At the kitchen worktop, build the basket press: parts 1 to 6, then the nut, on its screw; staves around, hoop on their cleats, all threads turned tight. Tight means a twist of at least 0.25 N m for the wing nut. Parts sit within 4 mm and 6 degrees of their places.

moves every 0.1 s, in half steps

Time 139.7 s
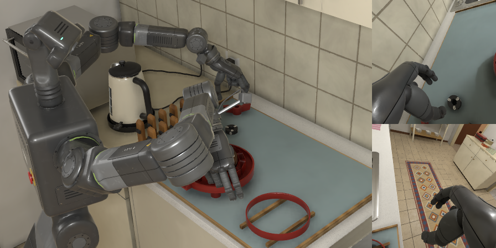C532 R513729538528596500501500400058t515510625i523584625m506583626r490540566l478539559e486671489 L519760696499600491400500508056t515489625i524418626m506417625r490460566l479461559e418702709

hold
hold
L499496498
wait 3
L499526498
L499556498
L496588499
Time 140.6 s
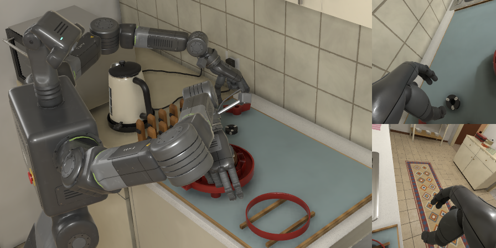C532 R513729538528596500501500400058t515510625i523584625m506583626r490540566l478539559e486671489 L519765696499600491400499508056t515489625i524418626m506417625r490460566l479461559e419705709

L498594501
L496588499e512538495
L498566499e510528494
L498536499e503516497
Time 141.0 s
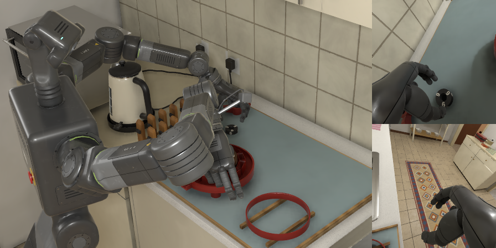C532 R513729538528596500501500400058t515510625i523584625m506583626r490540566l478539559e486671489 L519782696499600491400499508056t515489625i524418626m506417625r490460566l479461559e421712708

Le502508499
hold
hold
L498498499
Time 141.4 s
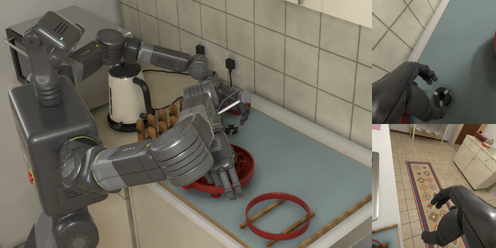C532 R513729538528596500501500400058t515510625i523584625m506583626r490540566l478539559e486671489 L519784696499600491400500508056t515489625i524418626m506417625r490460566l479461559e421713708

L498506499
L498520499
L498532499501500498500
L498532499
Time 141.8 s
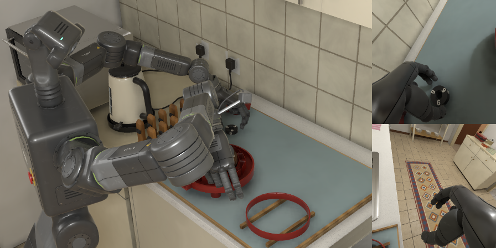C532 R513729538528596500501500400058t515510625i523584625m506583626r490540566l478539559e486671489 L519789696499600492400500508056t515489625i524418626m506417625r490460566l479461559e421715707

L497524497
hold
L498502499
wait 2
Lt500498500i500502500m500503500
Lt500495500i500505500m500505500
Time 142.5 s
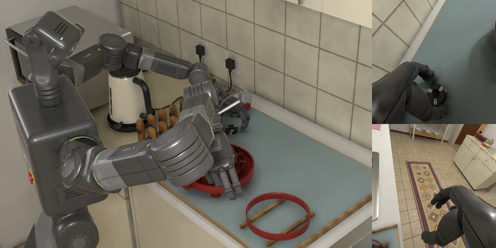C532 R513729538528596500501500400058t515510625i523584625m506583626r490540566l478539559e486671489 L519791696500600492400500508055t515488625i524418626m506418625r490460566l479461559e422717707

Lm500505500
Lt500496500i500505500m500505500
Lt500496500i500506500m500505500
Lt500496500i500506500m500505500
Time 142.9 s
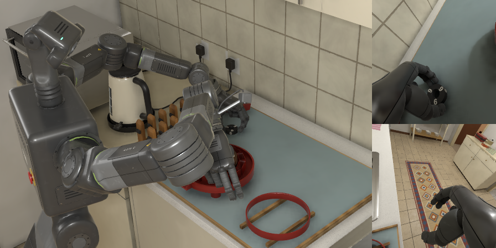C532 R513729538528596500501500400058t515510625i523584625m506583626r490540566l478539559e486671489 L519791696500600492400500508044t515483625i524425626m506424625r490460566l479461559e422717707

Lt500496500i500506500m500505500
Lt500501500i500506500m500505500
Lt500497499i500502499m500501499
Lt501490498i499503499m500502499r500500499l500500499
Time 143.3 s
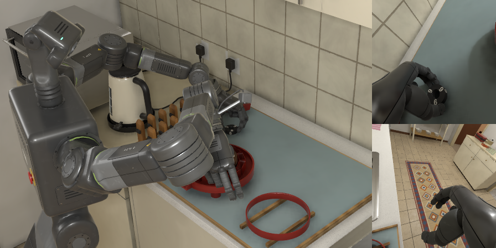C532 R513729538528596500501500400058t515510625i523584625m506583626r490540566l478539559e486671489 L519791696500600492400500508039t515482624i524430625m507428625r490460566l479461559e422717707

Lt501484497i499504498m500504498r500500497l500500497
Lt501484498i499507499m500506499
L499494498r500500497l501499497
L497474495i499508499r500500497
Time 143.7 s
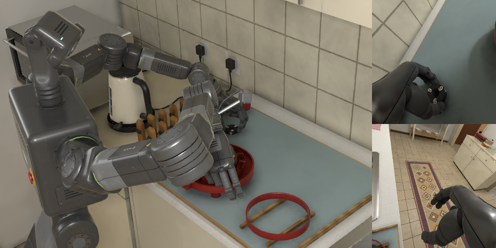C532 R513729538528596500501500400058t515510625i523584625m506583626r490540566l478539559e486671489 L519791696500600492400500508037t515480625i524429626m507427625r490460562l479460556e422717707

L495450488t501486497m499507498l501499498
L492424471i499508498r500500497l500500498e492452508
L485414448e490442507
L480410430r500499497l500500498e491438504
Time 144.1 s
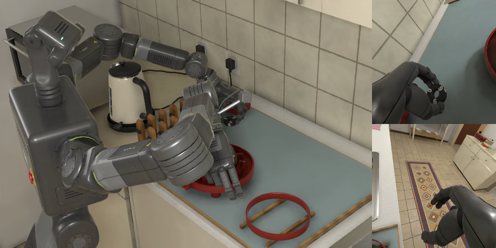C532 R513729538528596500501500400058t515510625i523584625m506583626r490540566l478539559e485671489 L517777689500600492400500508036t515480624i524429625m506428625r490460559l479460554e419709709

L479414419e489442501
L477420413e497450497
L479420413r500499498l500499499e500450494
L479422413e503452490
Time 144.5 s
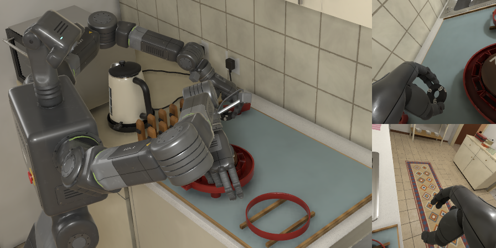C532 R513729538528596500501500400058t515510625i523584625m506583626r490540566l478539559e486671489 L513761672500600492400501508036t515480624i524429625m506428625r490458557l478459552e418698708

L477422413e506452487
L475418410r499499499l500499499e509452484
L477420413e512452480
L477424413e515452477
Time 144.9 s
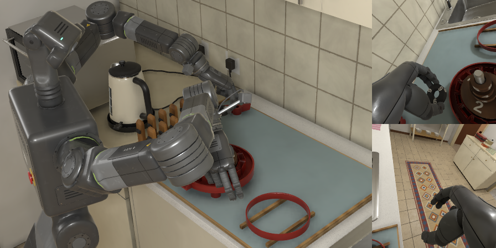C532 R513729538528596500501500400058t515510625i523584625m506583626r490540566l478539559e486671489 L509746655500600492400501508036t515480624i524429625m506428625r490457556l478458551e419689705

L477428413e518452474
L477438411e521454470
L477458413e526462468
L480490430e523480475
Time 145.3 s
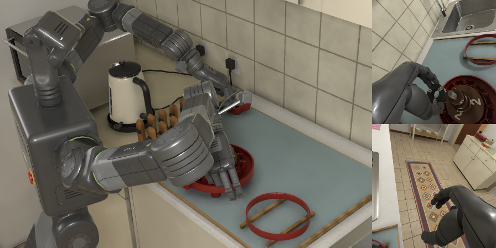C532 R513729538528596500501500400058t515510625i523584625m506583626r490540566l478539559e486671490 L505736637500600492400501508036t515480624i524429625m506428625r490457556l478458551e424680699

L485514456e519496484
L493520481e512504495
Le504502499
hold
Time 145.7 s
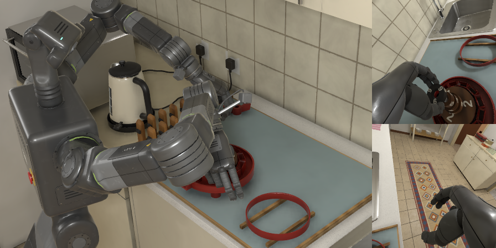C532 R513729538528596500501500400058t515510625i523584625m506583626r490540566l478539559e486671490 L504739633500600492400500508036t515480624i524429625m506428625r490457556l478458551e427679697

L497498503
hold
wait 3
L497498503
hold
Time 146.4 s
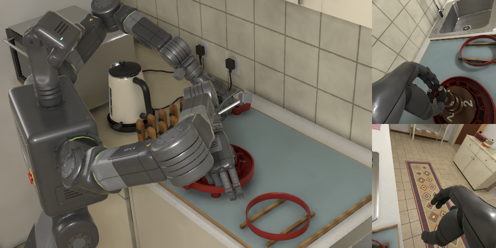C532 R513729538528596500501500400058t515510625i523584625m506583626r490540566l478539559e486671489 L504739633500600492400500508036t515480624i524429625m506428625r490457556l478458551e426679697

hold
hold
L496502499502500501500
L497508497504500501500
L497512497
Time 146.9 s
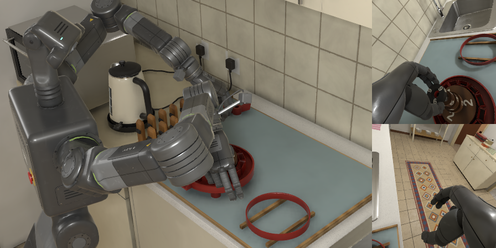C532 R513729538528596500501500400058t515510625i523584625m506583626r490540566l478539559e486671489 L504740633499600493400500508036t515480624i524429625m506428625r490457556l478458551e427679697

L498514499
L498524501
L498532501
L496534501
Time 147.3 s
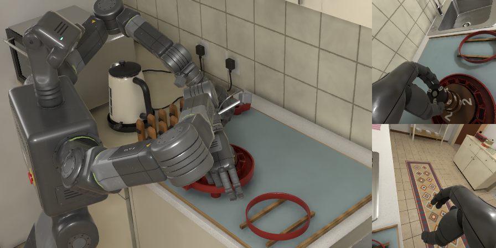C532 R513729538528596500501500400058t515510625i523584625m506583626r490540566l478539559e486671489 L504745633499600493400499508036t515480624i524429625m506428625r490457556l478458551e428682697

L498526501
L496514501
hold
hold
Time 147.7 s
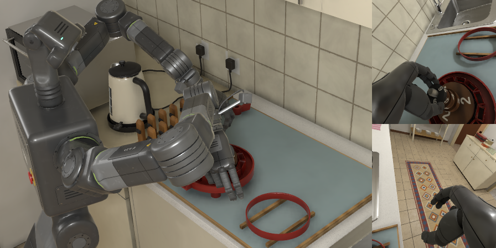C532 R513729538528596500501500400058t515510625i523584625m506583626r490540566l478539559e486671489 L504749633499600493400499508036t515480624i524429625m506428625r490457556l478458551e429684698

hold
L498498501t501489498i499506499m500505499
Lt500496500i500502500m500502500
Lt500501500i500499500m500499500
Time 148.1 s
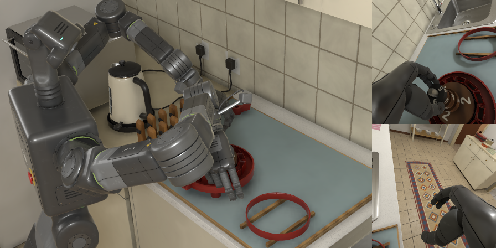C532 R513729538528596500501500400058t515510625i523584625m506583626r490540566l478539559e486671489 L504748633499600493400500508038t514481625i524429626m506427625r490457556l478458551e429684698

Lt500501500i500499500m500499500
Lt500501500i500498500m500498500
Lt500502500i500497500m500497500
Lt500505500i500493500m500494500r500501502l500501501
Lt500507500i500491500m500493500r501503503l501503503
Lt501505500r500502506l501503504
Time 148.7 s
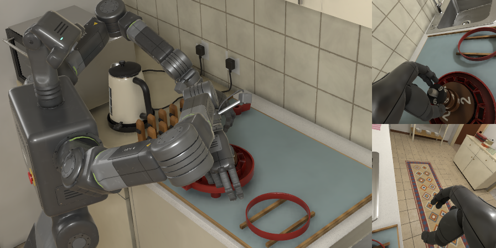C532 R513729538528596500501500400058t515510625i523584625m506583626r490540566l478539559e486671489 L504748633499600493400500508051t514487625i524421626m506421625r490459557l478459552e429684698

Lr500501504l501501505
Lr500500503l500500503
Lr500499504l500500502
L498494501l500500502
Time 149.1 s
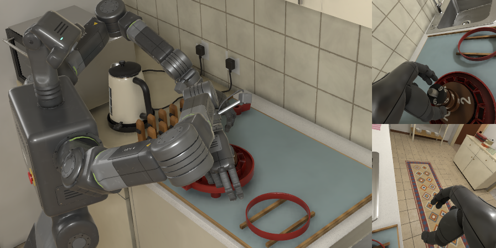C532 R513729538528596500501500400058t515510625i523584625m506583626r490540566l478539559e486671489 L504748633499600493400500508056t515489625i524418626m506418625r490460563l478461557e429684698

L498476506500498500500r500500502e493480496
L502458515501494498500r500500502l501500502e486474498
L506462539502482499500
L511482565502470501500r500500501
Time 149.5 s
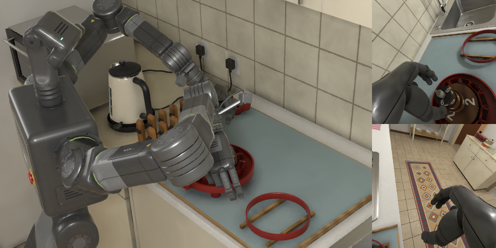C532 R513729538528596500501500400058t515510625i523584625m506583626r490540566l478539559e486671489 L505743636500600494400500503056t515489625i524418626m506418625r490459566l479461559e427680698

L516508583502462501500
L520524591502460501500
L520534591502460501500
L520534591502460501500e495514509
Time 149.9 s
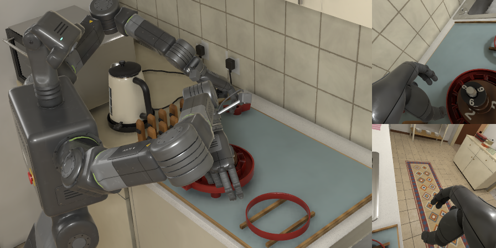C532 R513729538528596500501500400058t515510625i523584625m506583626r490540566l478539559e486671489 L509747654501600495403499476056t515489625i524418626m506418625r490459566l479461559e424683700

L519534588502460499500e498512506
L518534590502460499500e503514503
L518534590502458501500
L519534588502458501500
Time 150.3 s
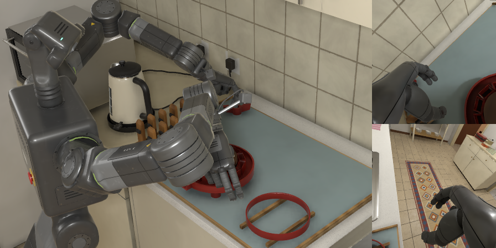C532 R513729538528596500501500400058t515510625i523584625m506583626r490540566l478539559e486671489 L513754672502600496413500450056t515489625i524418626m506418625r490459566l479461559e424686701

L519532588502460501500
L519534588502460501500
L518532590502460501500
L520534586502460501500e526522489
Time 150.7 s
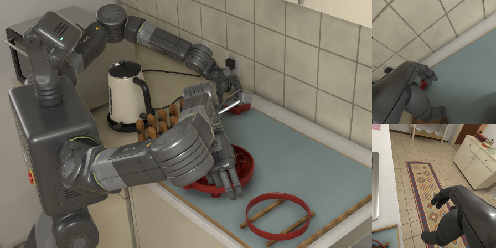C532 R513729538528596500501500400058t515510625i523584625m506583626r490540566l478539559e486671489 L517761690502600497431499428056t515489625i524418626m506418625r490459566l479461559e427691701

L519534588502460501500e527522487
L521532589504460501500e534524481
L520534591504458501500
L521534589502458501500
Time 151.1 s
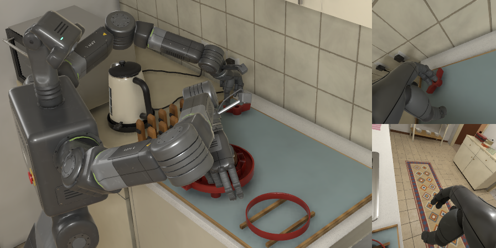C532 R513729538528596500501500400058t515510625i523584625m506583626r490540566l478539559e486671489 L522768708501600499453500412056t515489625i524418626m506418625r490459566l479461559e434696698

L519540588502460501500
L519546582502462501500
L513552564502470501500
L509550542500480500500
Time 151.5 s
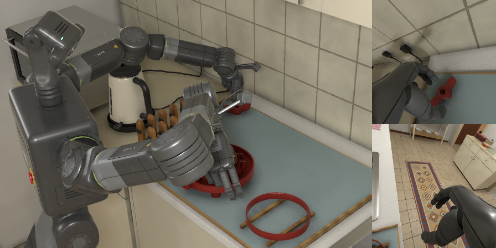C532 R513729538528596500501500400058t515510625i523584625m506583626r490540566l478539559e486671489 L525778724500600500478500403056t515489625i524418626m506418625r490459566l479461559e443708691

L503530519
hold
L498498499502500499500
hold
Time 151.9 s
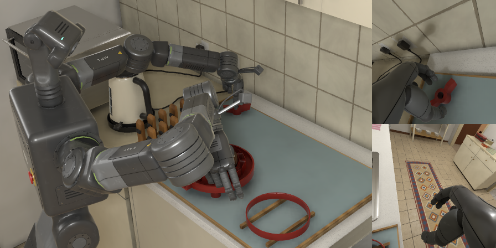C532 R513729538528596500501500400058t515510625i523584625m506583626r490540566l478539559e485671489 L526782726500600500481500402056t515489625i524418626m506418625r490459566l479461559e445712689

L498498499
L498506501t500495500i500505500m500504500
L498520501
L498532499500498500500
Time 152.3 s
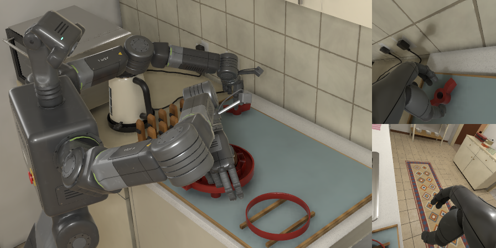C532 R513729538528596500501500400058t515510625i523584625m506583626r490540566l478539559e485671489 L526784727500600500481500402049t515486625i524421626m506421625r490459566l479461559e445713688

L498532499t500496499m500502499
L498524499t500499500m500501500
hold
hold
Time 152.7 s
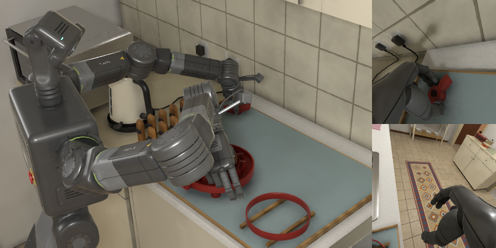C532 R513729538528596500501500400058t515510625i523584625m506583626r490540566l478539559e485671489 L526789726500600500482500402046t515484624i524423626m506423625r490459566l479461559e446717687

hold
Lt500497500i500503500m500503500
Lt500495500i500506500m500505500
Lt500495500i500506500m500505500
Lt500495500i500506500m500505500
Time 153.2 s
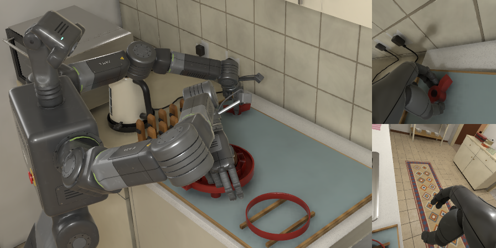C532 R513729538528596500501500400058t515510625i523584625m506583626r490540566l478539559e485671489 L526789727500600500482500402037t515480625i524428626m506427625r490459566l479461559e446717687

L498498499t500495500i500506500m500505500
Lt500495500i500506500m500505500
Lt500495500i500506500m500505500
Lt499500500i500506500m500505500
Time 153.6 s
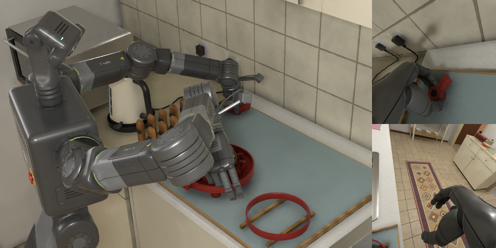C532 R513729538528596500501500400058t515510625i523584625m506583626r490540566l478539559e485671489 L526789726500600500482500402027t515475625i524434626m506432626r490459566l479461559e447717687

Lt500495499i499503499m500502499
Lt501485496i499506498m500505497r500500498l500500498
Lt502476493i498508497m500508496r500500497
Lt502475492i498510496m500510496r500500497l501500497
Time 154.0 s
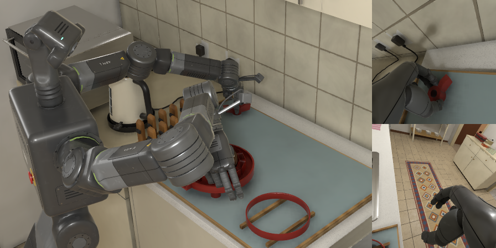C532 R513729538528596500501500400058t515510625i523584625m506583626r490540566l478539559e485671489 L526789726500600500482500402024t515474624i524436626m506433625r490459564l479461558e447717687

L498494499i498511496m500511496r500500497
L495474495r500500497l501499498
L494448486500502500500r500500497l500500498e491458516
L489424466500504500500r500500497l500500498e480434526
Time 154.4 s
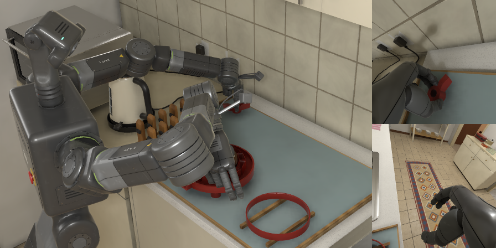C532 R513729538528596500501500400058t515510625i523584625m506583626r490540566l478539559e485671489 L526785725500600500482500402024t515473624i523436625m506433625r490460561l479460555e445713688

L483418441500508500500e476428527
L477420419500510500500r500499497l500499498e470428525
L476426408500510500500e477434514
L475432402500510500500e479440507
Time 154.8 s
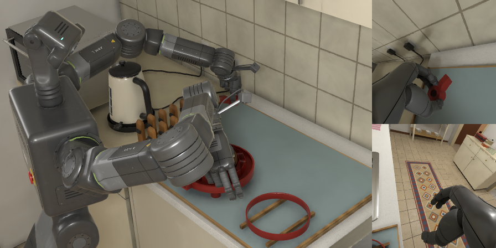C532 R513729538528596500501500400058t515510625i523584625m506583626r490540566l478539559e485671489 L522770711500600501476501403024t515473624i523436625m506433625r490459558l479460552e440699693

L476434400500512500500r499499499l500499499e485444500
L474436399498512501500
L473436397498512501500
L473442397499512502500r500499499l500499499
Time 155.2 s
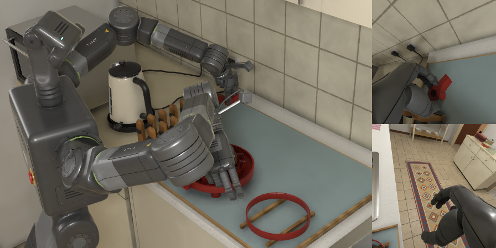C532 R513729538528596500501500400058t515510625i523584625m506583626r490540566l478539559e486671489 L518758691500600500469501405024t515473624i523436625m506433625r490458557l478459552e437689693

L473444395500512500500
L476446394500512500500e507462475
L473448395498512499500e509458469
L473446395498512501500
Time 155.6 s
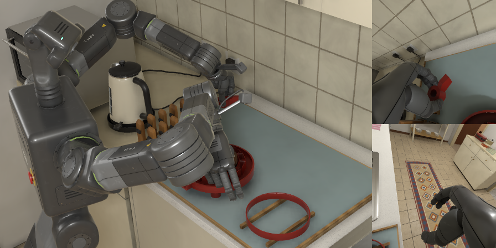C532 R513729538528596500501500400058t515510625i523584625m506583626r490540566l478539559e486671489 L513748670501600501461501408024t515473624i523436625m506433625r490457556l478458551e438681689

L471446394499512502500
L473446397500512500500
L473448397500512500500
L472454399500512500500e515466452
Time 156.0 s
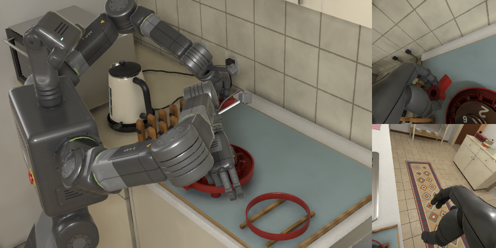C532 R513729538528596500501500400058t515510625i523584625m506583626r490540566l478539559e486671489 L508738649501600501453501412024t515473624i523436625m506433625r490457556l478458551e440674681

L475468404499510502500e518472449
L481492426498508501500e519488462
L486514453498506499500e517502476
L491518481
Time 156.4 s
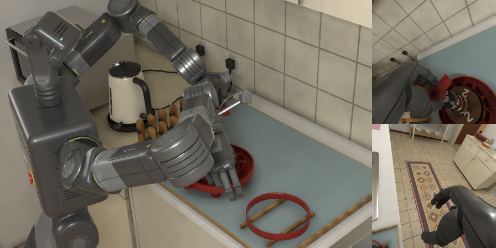C532 R513729537528596501501500400058t515510625i523584625m506583626r490540566l478539559e486671490 L505735634500600501448501414024t515473624i523436625m506433625r490457556l478458551e444671673

hold
hold
hold
hold
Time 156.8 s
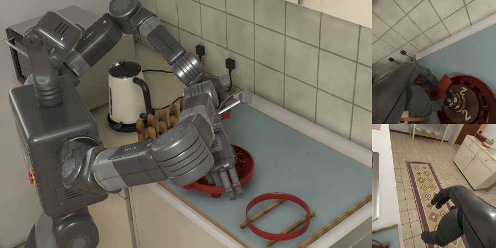C532 R513729538528596500501500400058t515510625i523584625m506583626r490540566l478539559e486671490 L505737633500600500448501415024t515473624i523436625m506433625r490457556l478458551e444671673

L499500502501498504500
L499502502502494507500
L499506504
L499508502
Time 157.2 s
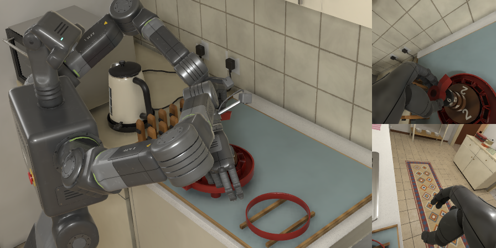C532 R513729538528596500501500400058t515510625i523584625m506583626r490540566l478539559e486671490 L505738633497600501450500413024t515473624i523436625m506433625r490457556l478458551e446672672

L497508503
L496506501
hold
L498502501
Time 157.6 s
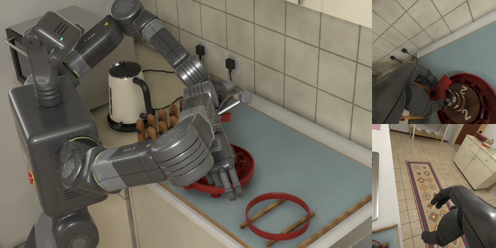C532 R513729538528596500501500400058t515510625i523584625m506583626r490540566l478539559e486671490 L505739633498600502450500413025t515474624i524437625m506433625r490457556l478458551e446673672

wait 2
Lt501488497i500505499m500506498
Lt500499500i500500501m500501500
Lt500501500i500499500m500499500
L498504501t500501500i499498500m500498500
Lt500501500i500498500m500498500
Lt500502500i500497500m500497500
Lt500508500i500491500m500492500r500500503l501502502
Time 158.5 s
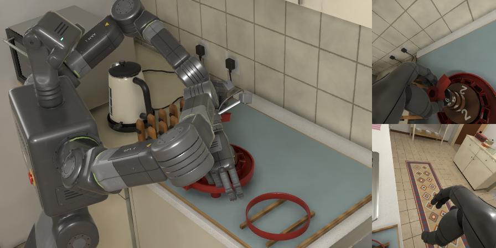C532 R513729538528596500501500400058t515510625i523584625m506583626r490540566l478539559e486671490 L505740633497600501450500413029t515477625i524434625m506430625r490457556l478458551e446673672

Lt500512500i500485500m500487500r500501504l500501503
Lt500515500i500482500m500484500r500502507l501502506
Li500487500m500489500l500501504
Lr500499503
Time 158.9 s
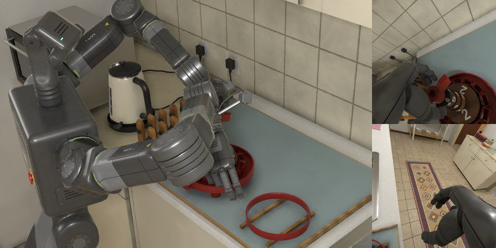C532 R513729538528596500501500400058t515510625i523584625m506583626r490540566l478539559e486671490 L505740633497600501450500413062t515491625i524415625m506414625r490459563l478460556e446673672

Lr500500502l500500502
Lr500500502
Lr500501502
L493490502505500495500l501500501
L489478503517500484500
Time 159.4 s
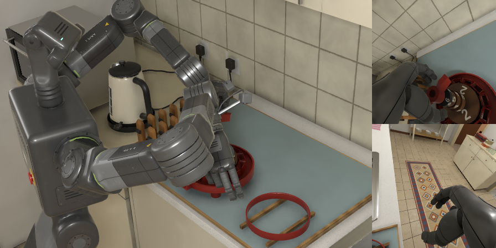C532 R513729538528596500501500400058t515510625i523584625m506583626r490540566l478539559e486671490 L505740633498600502450501413066t515494624i524413625m506413625r490460565l478460558e446673672

L483470501527500478500
L481472501531502478500l500501501
L479478509528500483500
L475486524520500487500e488476490
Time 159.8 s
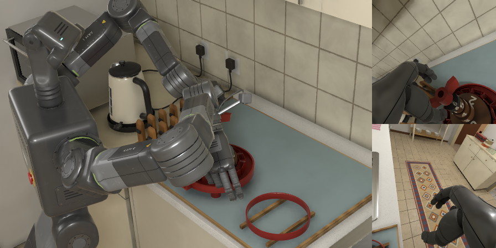C532 R513729537528596501501500400058t515510625i523584625m506583626r490540566l478539559e486671490 L502734634512597521451525416066t515494624i524413625m506413625r490460566l479461559e445667666

L477494544512500493500
L489496563505502497500
L511500572502504501500
L538500565500504500500
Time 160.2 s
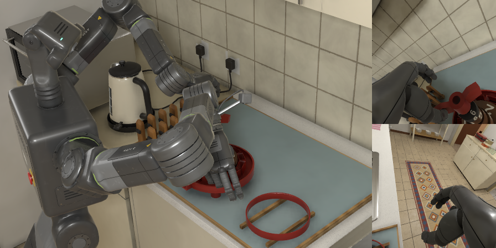C532 R513729538528596500501500400058t515510625i523584625m506583626r490540566l478539559e486671490 L501734645515595526451531418068t516496624i524413625m506413625r490460566l479461560e440665673

L559500541500504500500
L573500512500504500500e521514485
L570500480501504498500t500497500
L557500453501504498500t502497500
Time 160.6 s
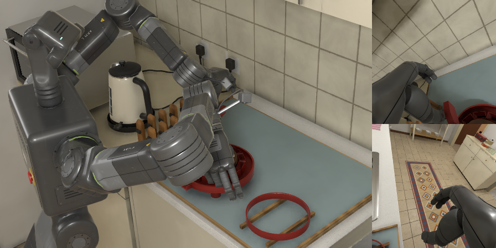C532 R513729538528596500501500400058t515510625i523584625m506583626r490540566l478539559e486671489 L514734649516595526449530420067t513495624i524413625m506413625r490460566l479461560e444668672

L531500434501504498500t502497500
L502498426501506498500t503498500
L471500432t503500500e511492461
L446500450500504500500t503502500e498484479
